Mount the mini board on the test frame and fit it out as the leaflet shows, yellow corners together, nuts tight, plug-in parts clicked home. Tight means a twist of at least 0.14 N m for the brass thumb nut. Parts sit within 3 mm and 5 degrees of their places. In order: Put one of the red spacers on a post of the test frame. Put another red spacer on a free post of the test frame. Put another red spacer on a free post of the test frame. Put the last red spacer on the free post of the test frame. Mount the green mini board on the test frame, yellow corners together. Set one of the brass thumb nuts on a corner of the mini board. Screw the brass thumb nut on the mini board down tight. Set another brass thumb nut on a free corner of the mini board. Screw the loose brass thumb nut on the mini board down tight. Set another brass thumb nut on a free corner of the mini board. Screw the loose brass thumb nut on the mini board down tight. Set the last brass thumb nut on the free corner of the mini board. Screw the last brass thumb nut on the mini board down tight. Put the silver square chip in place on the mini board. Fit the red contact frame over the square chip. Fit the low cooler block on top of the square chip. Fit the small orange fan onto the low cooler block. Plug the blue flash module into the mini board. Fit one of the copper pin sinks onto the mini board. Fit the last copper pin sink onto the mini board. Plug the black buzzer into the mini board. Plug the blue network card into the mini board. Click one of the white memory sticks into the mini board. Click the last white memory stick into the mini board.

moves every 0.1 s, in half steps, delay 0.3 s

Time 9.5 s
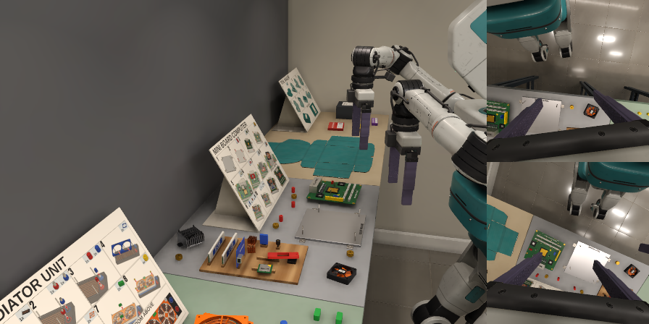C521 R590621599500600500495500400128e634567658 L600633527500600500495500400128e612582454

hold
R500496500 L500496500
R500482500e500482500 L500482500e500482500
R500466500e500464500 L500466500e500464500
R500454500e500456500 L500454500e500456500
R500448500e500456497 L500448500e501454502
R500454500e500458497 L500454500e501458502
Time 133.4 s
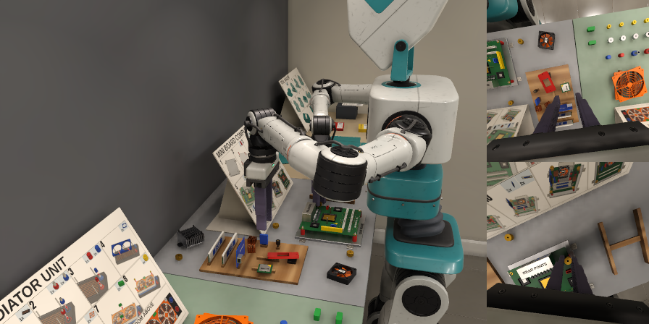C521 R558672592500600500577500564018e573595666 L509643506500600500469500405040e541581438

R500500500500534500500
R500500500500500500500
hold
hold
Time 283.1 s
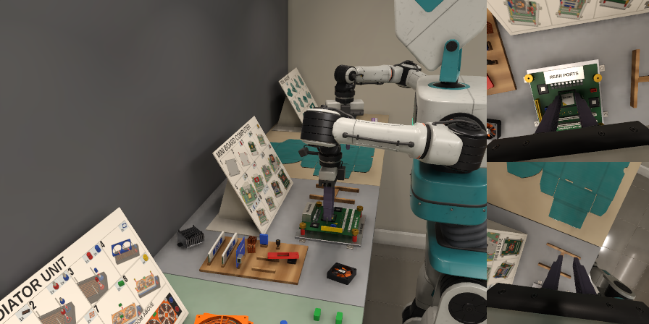C521 R586643645500600500600500491026e652584680 L562673571500600499532500595036e543578503

L454466444491442502540e500470455
L447482435487426503535e503472461
L444490432484418506500
L444490432485418507500
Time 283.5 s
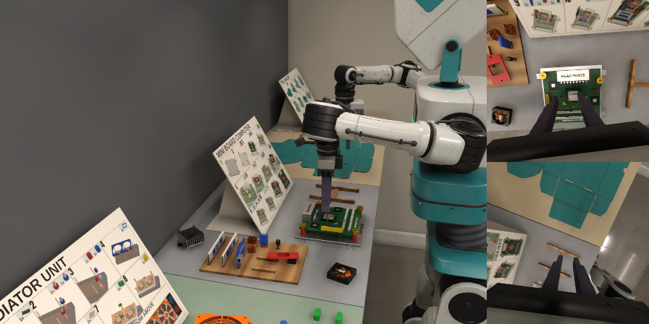C521 R586643645500600500600500491026e652584680 L557661565500600497513503599070e543572495

L444490432485418510500
L444490432485418513500e506480474
L444490435485420516500
L445488434486420517500
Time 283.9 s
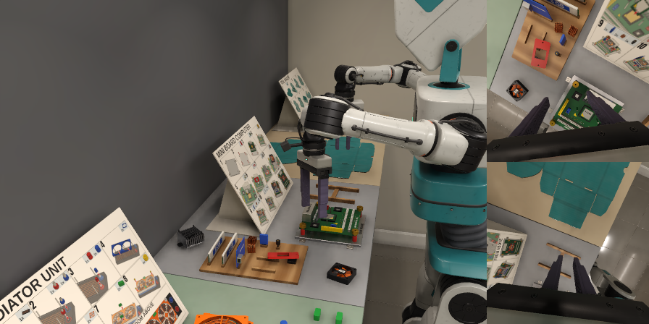C521 R586643645500600500600500491026e652584680 L545658550501599487452512587094e544569486

L445490434486422517500
L448492437486428517500e505488485
L454502447487444516500e505488490
L463512458492466512500
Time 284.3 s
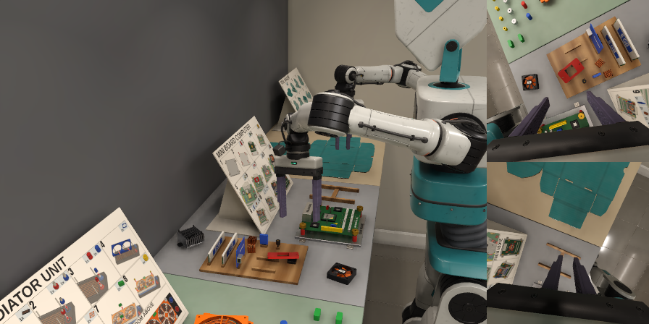C521 R586643645500600500600500491026e652584680 L532656535501597477409511541094e545566480

L478524474497484505500
L491528489
L499518498
hold
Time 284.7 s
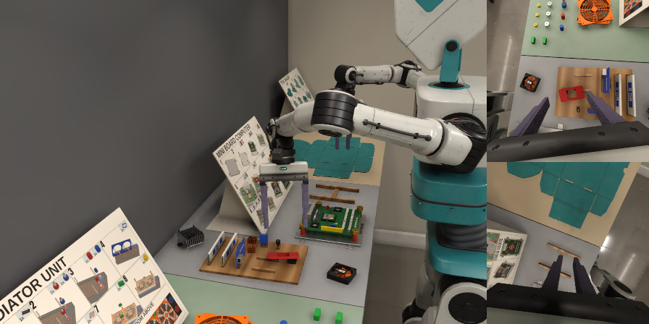C521 R586643645500600500600500491026e652584680 L523657524501595470400503505094e545566478

hold
hold
hold
hold
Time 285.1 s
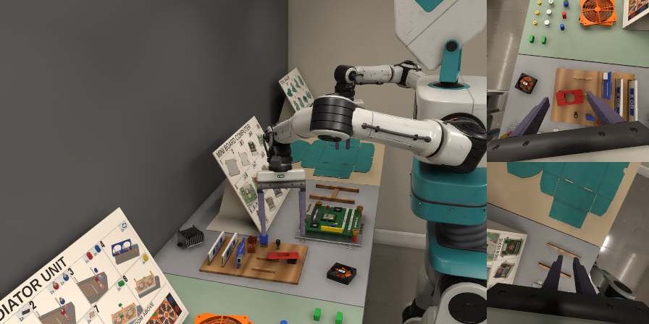C521 R586643645500600500600500491026e652584680 L523661523501595470400503504094e545567478

hold
L500512500
L500526500498500501500
L500532500
L498532501500502503500
L498534501
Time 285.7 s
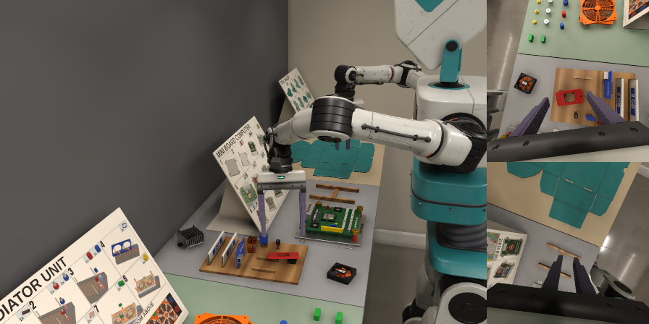C521 R586643645500600500600500491026e652584680 L523663523501595469400502504094e544568479

L500532503
L501532502
L500532500e494530500
L500528500e495532497
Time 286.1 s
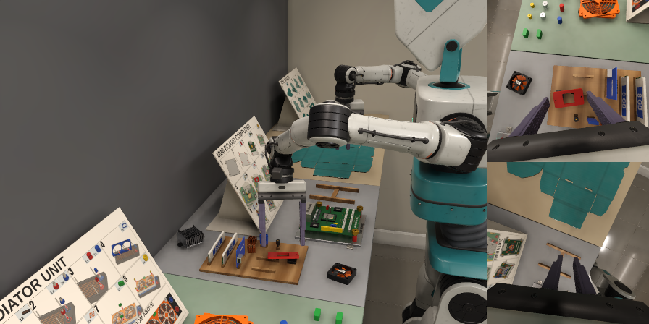C521 R586643645500600500600500491026e652584680 L523671524500595469400501505094e543572481

L498522501
L498512501
hold
hold
